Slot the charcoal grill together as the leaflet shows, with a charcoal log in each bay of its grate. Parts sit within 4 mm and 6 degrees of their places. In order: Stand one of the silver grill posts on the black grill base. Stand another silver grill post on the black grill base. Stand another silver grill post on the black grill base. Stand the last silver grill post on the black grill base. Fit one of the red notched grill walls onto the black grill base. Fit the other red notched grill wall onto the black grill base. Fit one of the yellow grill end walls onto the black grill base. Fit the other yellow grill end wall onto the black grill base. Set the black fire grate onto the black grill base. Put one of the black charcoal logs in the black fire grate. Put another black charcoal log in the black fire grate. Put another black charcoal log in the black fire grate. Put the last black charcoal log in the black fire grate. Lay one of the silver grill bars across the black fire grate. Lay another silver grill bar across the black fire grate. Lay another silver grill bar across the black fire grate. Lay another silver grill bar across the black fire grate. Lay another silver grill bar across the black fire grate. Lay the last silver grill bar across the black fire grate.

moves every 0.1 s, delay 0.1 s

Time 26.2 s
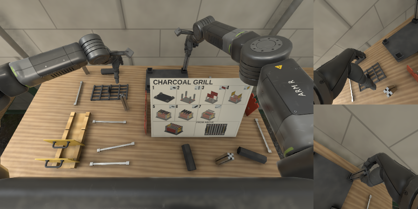C558 R541628415500600498499502600019t516528624i524562625m507561625r490542556l478542551e562559318 L452618369500600500500500400096t515512623i521394624m504394625r487393622l472396602e388567297 E500558

hold
hold
hold
R500500497501500501500
R501502497502499501500
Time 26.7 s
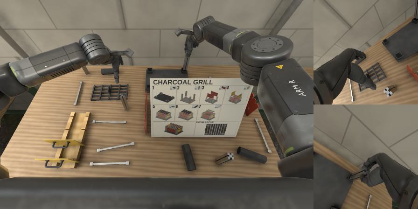C558 R541628415500600498499502600019t515528624i524561625m506562625r490543556l478542551e563559318 L452618369500600500500500400096t515512623i521394624m504394625r487393622l472396602e388567298 E500558

R501506497
R501509498
R501512498
R500513498
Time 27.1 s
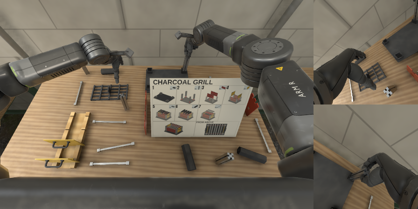C558 R541631415499600500498500600019t515528624i524561625m506562625r490543556l478542551e564560318 L452618369500600500500500400096t515512623i521394624m504394625r487393622l472396602e387567298 E500558

R500510498
R500505498
hold
hold
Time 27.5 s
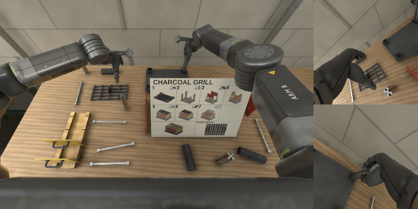C558 R541635415499600500498500600019t515528624i524561625m506562625r490543556l478542551e561564317 L452618369500600500500500400096t515512623i521394624m504394625r487393622l472396602e388567297 E500558

R501499498
hold
hold
Rt502516496
hold
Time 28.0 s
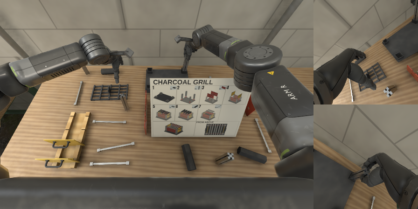C558 R541635415499600500498500600019t515528624i524561625m506562625r490543556l478542551e561564318 L452618369500600500500500400096t515512623i521394624m504394625r487393622l472396602e388567298 E500558

Li501500500r500508501l500501501
Li502500500m501500500r500538496l502520507
Li502500500m502500500r502563471l505552499
Lr502554450l507563471
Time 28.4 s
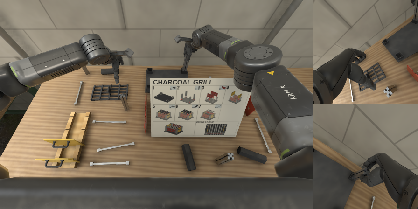C558 R541635415499600500498500600019t515528624i524561625m506561625r490543556l478542551e561564318 L452618369500600500500500400096t515512623i522395624m505394625r487418621l473408607e388567298 E500558

Lr502527451l505542452
Li501500500r501505472
Ll500500484
Ll501500498
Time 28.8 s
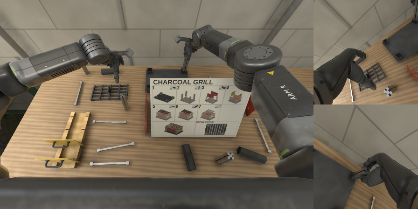C558 R541635415499600500498500600019t515528624i524561625m506561625r490543556l478542551e561564318 L452618369500600500500500400096t515512623i524395624m506394625r490460568l478462563e388567298 E500558

Rt501508498i499496499m500497499 L501499498500501500500t500495501i500509501m500506500r500500499l501499497
R500497498t499500500i500499500m500499500 L501499497500503500500t500489501i500514501m500511500
R500496498t500499500i500501500m500501500 L501499495500507500500t500489501i500514500m500512500
R501495498t500499500i500502500m500502500 L501499492500512500500t500487500i500511500m500512500
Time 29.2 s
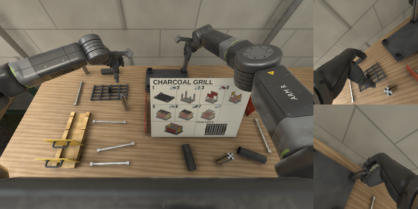C558 R541635415499600500498500600021t515526625i524562625m506562625r490543556l478542551e561564318 L452618369500600500497500400086t515505624i524406626m506402625r490460566l479461560e387567297 E500558

R501489498t500499500i500503500m500503500 L501499488500516500500t500488500i500505500m500512500
R501479497t500498500i500503500m500503500e510481501 L502498486500519500500t500489500i500506500m500511500
R503468493t500492500i500509500m500509500r500498503l501498502 L502498485500520500500t500494500i500505500m500505500
R507461487500501500500t500493500i500509500m500509500r501497504l500499502 L502498486500520500500t500496500i500502500
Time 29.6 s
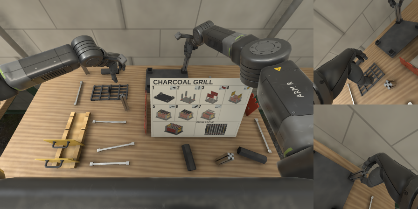C558 R541629415499600500498500600026t515524625i524565625m506565625r490543556l478542551e563560318 L453618365500600499475499403060t515491624i524415625m506416625r490460566l479460560e384566294 E500558

R511460477t500496500r500498506l501498505 L503499486501521500500t501484499i499508500m500507499r500499498l500500498
R515462466500502500500i500503500m500503500l500499503 L503499486500521500500t500497500i500502500m500502500r500500499l500501500
R519465456r500500503l501498503 L503500485500521500500t500503500i501500500
R521468451500502500500m500501500r500500502l501499503e549461474 L502500486500520500500i500497500r500500501l500500501e494495494
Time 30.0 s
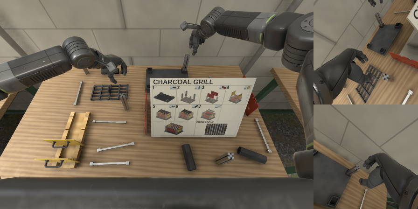C558 R545614405500600501500499600040t515519625i524574625m506574625r490540562l478540555e579544315 L453618360500600500449500414047t516482624i523420625m506420625r490460565l479461559e380565290 E500558

R523470449499502500500r500500502e546466470 L502502487500521500500i500498500e495495495
R523472448499502500500r500500502l500500502e546479467 L501504488500521500500
R523475447499502500500r500500502e546489464 L501506488500521500500
R523475446499502500500l500500501 L502507488500521500500
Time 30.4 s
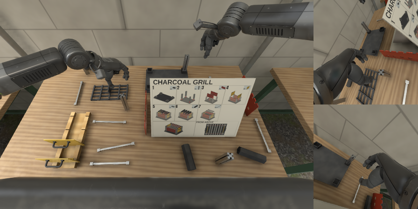C558 R554604386500600501503499600040t515519625i524574625m506574625r490540565l479539558e598531304 L454620355500600500427500432056t515489624i524418625m506418625r490460566l479461560e377564288 E500558

R524475446499502500500r500500501l500500501 L502506488500521499500
R524477446499502500500 L501507489500520500500
R524479447499502500500 L501509490500518500500
R523481448499502500500e530503455 L501511492500515500500
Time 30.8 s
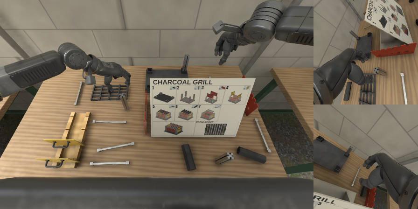C558 R563595365500600501506499600040t515519625i524574625m506574625r490540566l478539559e614529287 L454623351500600500411500455056t515489624i524418625m506418625r490460566l479461560e377565288 E500558

R521484452499502500500e526504456 L501514493500511500500
R517487459 L500513496500507500500
R512491471499501499500 L500511497
R507495483 L499507499
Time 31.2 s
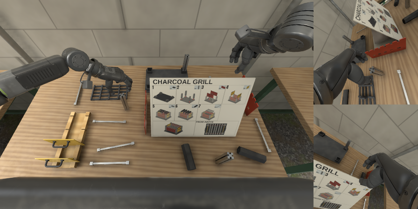C558 R570589348499600501509499600040t515519625i524574625m506574625r490540566l478539559e625530270 L455628349500600500405500467056t515489624i524418625m506418625r490460566l479461560e378568288 E500558

R503497493
R501498498
hold
R500499499
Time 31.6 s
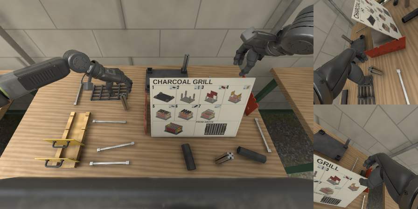C558 R572588345500600500509500600040t515519625i524574625m506574625r490540566l478539559e627532266 L454629349500600500405500467056t515489624i524418625m506418625r490460566l479461560e378569288 E500558

L500499499
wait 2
R499499500
R499500500 L499498499
hold
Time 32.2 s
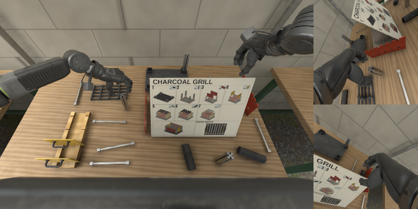C558 R572588345500600500509500600040t515519625i524574625m506574625r490540566l478539559e627532266 L455629349500600500405500467056t515489624i524418625m506418625r490460566l479461560e378569288 E500558

R499499499
hold
L500499499
L500500499t500496500i500503500m500503500
L500502499t500494500i500505500m500505500
L500507499500501500500i500505500
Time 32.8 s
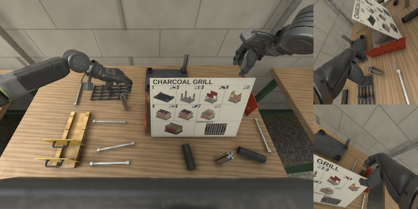C558 R571588345500600500509500600040t515519625i524574625m506574625r490540566l478539559e627532266 L454629349500600500405500467055t515488624i524418625m506419625r490460566l479461560e378569288 E500558

L499514499500502500500t500495500i500505500m500505500
L500520498501502500500t500496500i500505500m500505500
L500522499501502500500t500496500i500505500m500505500
L500520499t500496500i500505500m501505500e504506502
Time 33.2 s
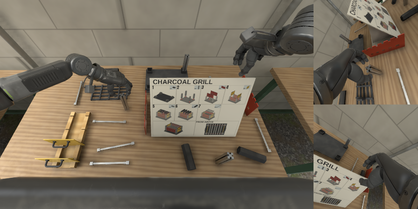C558 R571588345500600500509500600040t515519625i524574625m506574625r490540566l478539559e627532266 L454634349500600500405500469042t515482624i524425625m506425625r490460566l479461560e379571288 E500558

L499514499500501500500t500496500i500505500m501505500
L499507499t499496500i500505500m500505500
Lt499496500i500505500m500505500
Lt500496500i500505500m500505500
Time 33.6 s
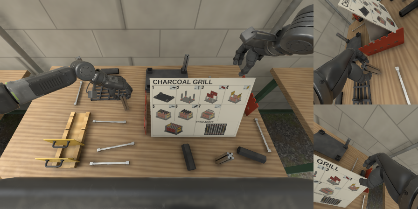C558 R571588345500600500509500600040t515519625i524574625m506574625r490540566l478539559e627532266 L454640349500600500404500471031t515477624i524431625m507432625r490460566l479461560e380573289 E500558

L500499499t500496500i500505500m500505500
Lt500495500i500505500m500505500
Lt500495500i500505500m500503500
Lt500498500i500501500m500501500
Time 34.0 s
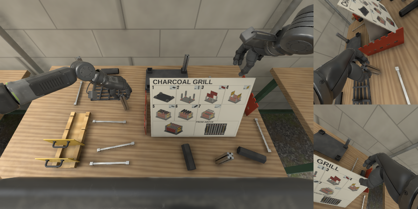C558 R571588345500600500509500600040t515519625i524574625m506574625r490540566l478539559e627532266 L454641349500600500404500471021t515473625i524437626m507437626r490460566l479461560e380573289 E500558

Lt501492498i499503499m500504498r500500499l500500499
Lt501485496i499506498m499507497r500500497l501500497
Lt502482494i499509497m499509496
Lr500500497
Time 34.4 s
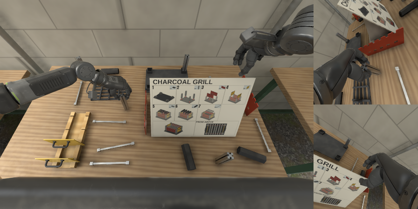C558 R571588345500600500509500600040t515519625i524574625m506574625r490540566l478539559e627532266 L454641349500600500404500471019t515472624i524437626m506438625r490460564l479461558e380573289 E500558

Lt501482495i498510497m500510496r500500497l501500498
Li498510497l501500498
Lr500500497l500500498
L500497500r500500497l500500498
L501495500
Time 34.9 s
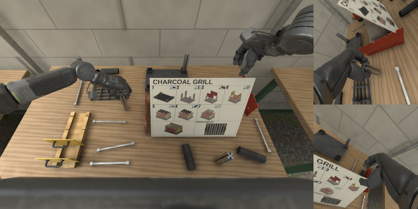C558 R571588345500600500509500600040t515519625i524574625m506574625r490540566l478539559e627532266 L454641349500600500404500471019t515472624i523438626m507438625r490460561l479461555e380573289 E500558

L504490503500502500500r500499497l500499498
L509482508500503500500
R500499499 L517475517500505500500
L525472525500508500500r500499499l500499499
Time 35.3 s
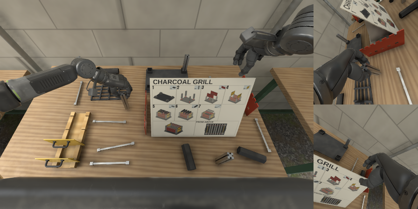C558 R571588345500600500509500600040t515519625i524574625m506574625r490540566l478539559e627532266 L456638350500600500404500473019t515472624i523438626m507438625r490459557l479460552e382572290 E500558

L533472532500511500500
L538474537501511500500
L541478539501512500500r499499499l500499499
L541483540501512501500
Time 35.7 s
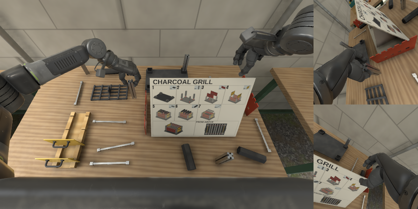C558 R571588345500600500509500600040t515519625i524574625m506574625r490540566l478539559e627532266 L468628362500600500401500485019t515472624i523438626m507438625r490459557l478459552e395571303 E500558

L537491536500511501500
L530499529500508500500
L521506520501506500500
L510510511501503500500
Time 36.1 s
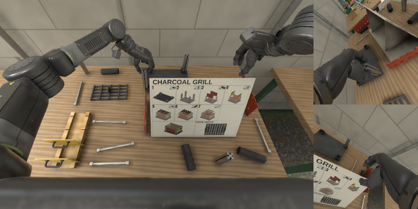C558 R571588345500600500509500600040t515519625i524574625m506574625r490540566l478539559e627532266 L483624376500600500400500500019t515472624i523438626m507438625r490458556l478458551e418569314 E500558

L503509505
L500505501
L499502500
hold
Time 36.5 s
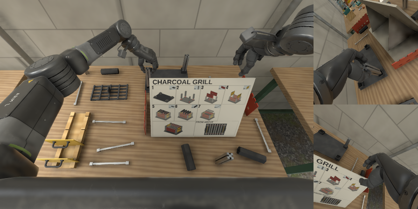C558 R571588345500600500509500600040t515519625i524574625m506574625r490540566l478539559e627532266 L486628380500600500400500503019t515472624i523438626m507438625r490458556l478458551e427570316 E500558

hold
hold
hold
hold
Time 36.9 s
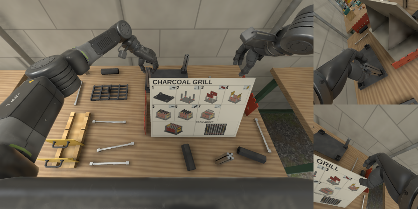C558 R571588345500600500509500600040t515519625i524574625m506574625r490540566l478539559e627532266 L486628380499600500400499503019t515472624i523438626m507438625r490458556l478458551e427571316 E500558

hold
hold
L499498498
L498497498
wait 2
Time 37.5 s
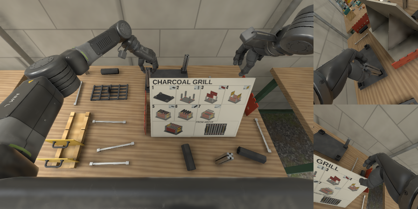C558 R571588345500600500509500600040t515519625i524574625m506574625r490540566l478539559e627532266 L486628380499600500400499502019t515472624i523438626m507438625r490458556l478458551e426571316 E500558

hold
L499499499
L499500499
L499502499499500500500
L499504499
L499507499e505499501
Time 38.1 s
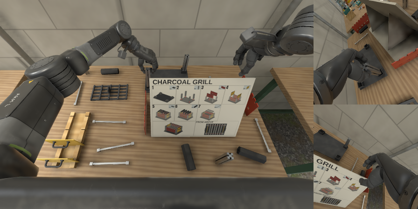C558 R571588345500600500509500600040t515519625i524574625m506574625r490540566l478539559e627532266 L485628380499600500400499502019t515472624i523438626m507438625r490458556l478458551e427571316 E500558

L499509499
L498511499
L499513499
L499511499
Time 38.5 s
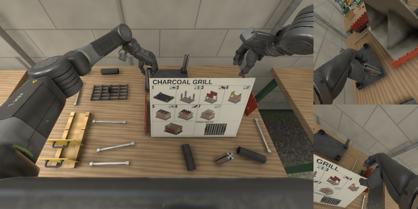C558 R571588345500600500509500600040t515519625i524574625m506574625r490540566l478539559e627532266 L485632380499600499400499503019t515472624i523438626m507438625r490458556l478458551e428571316 E500558

L499506499t503481495i499509497m499509497r500499500
L499502498
hold
hold
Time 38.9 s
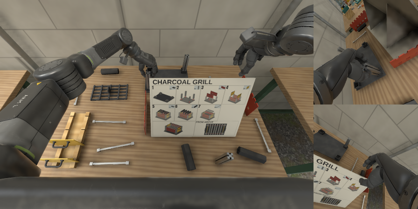C558 R571588345500600500509500600040t515519625i524574625m506574625r490540566l478539559e627532266 L485636380499600499400499502019t515472625i524438626m506438626r490457556l478458551e430573316 E500558

hold
R505499494 L499499499t501486496i499507498m500507497
R511499486 L499496499t500495499i500503499m500502499
R522499476 L499487499t500501500i500499500m500499500
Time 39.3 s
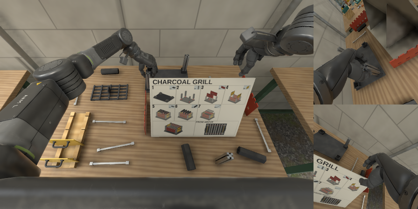C558 R572588345500600500509500600040t515519625i524574625m506574625r490540566l478539559e627532265 L485636380499600499400499502019t516472625i524438626m506438626r490457556l478458551e430573316 E500558

R530498467 L500476497t500501500m500499500
R538498460 L503464494t500501500i500498500m500498500
R541499456 L507458489t500502500i500498500m500498500
R542499455 L514456481t500505500i500494500m500493500r500501502l500501501
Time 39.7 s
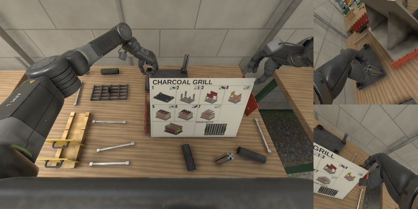C558 R583588333500600500509500600040t515519625i524574625m506574625r490540566l478539559e633544248 L486628379499600499400499502022t516474625i524437626m507437626r490457556l478458551e426570316 E500558

R542499455 L520458474t500509500i500489500m500489500r500502504l500502504e482480500
R542499455 L525459467500501500500t500513500i500485500m500485500r500501503l501502506
R542499456 L527460464i500487500m500487500r500501506l501501504
R542499456 L529460462500502500500m500492499
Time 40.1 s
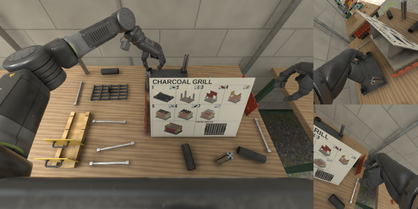C558 R600588316500600501509499600040t515519625i524574625m506574625r490540566l478539559e631564224 L493611371499600500400499503042t515482625i524425626m507426626r490459559l478460554e419563317 E500558

R540499458 L529460462r500501505l500500502
R535499464 L530461461r500500502
R527499472e484517478 L530463461499501499500r500500502
R516499483e491509489 L531468461l501500501
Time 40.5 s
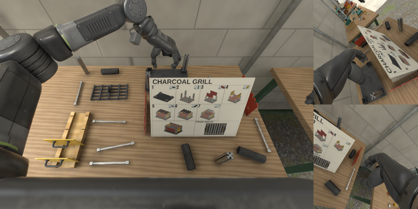C558 R616588300500600501509500600040t515519625i524574625m506574625r490540566l478539559e622576207 L505596356499600500400499504056t515489625i524418626m507418625r490460565l478460557e418556317 E500558

R507499492e495505495 L532475460500502499500e513481504
R502499498 L534486457r500500501l500500501
R500499500 L535493456
L537500454499501500500l500501501
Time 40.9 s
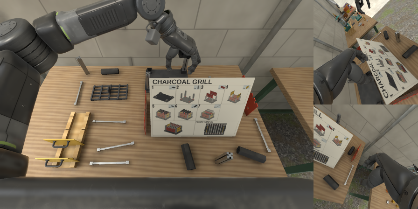C558 R621589295500600500509500600040t515519625i524574625m506574625r490540566l478539559e620579204 L518586340500600501400499506056t515489625i524418626m507418625r490460566l479460558e422549319 E500558

L538503452
L537507452500501500500e532493504
Re500500500 L536511454500501499500
L533519457500502499500
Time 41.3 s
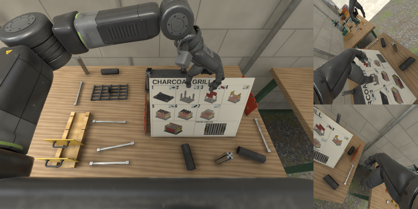C558 R621588295500600500509500600040t515519625i524574625m506574625r490540566l478539559e620579204 L533587321499600500400499507056t515489625i524418626m507418625r490460566l478461559e432546320 E500558

L530525459
L527534460
L527536462500501500500
L527538462e535528495
